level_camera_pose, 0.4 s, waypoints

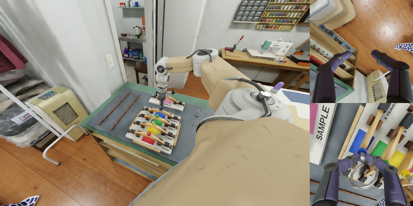R 46 532 530, 0 100 -1, 6 -1 -100, 6, tips 0 -10 145, 0 12 146. L -433 421 -31, 0 100 -1, -91 0 -42, 41, tips 0 29 146, 0 -29 146. Base. Head -48 43. Camera 649, 0 68 73, 100 0 0
R512633383500600499506499400006t500500500i500500500 L392605242500600499409500458041t500500500i500500500 B500500500 E500500

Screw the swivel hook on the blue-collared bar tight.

R512633383500600500429500430000t500530480i500456468 Li500499500
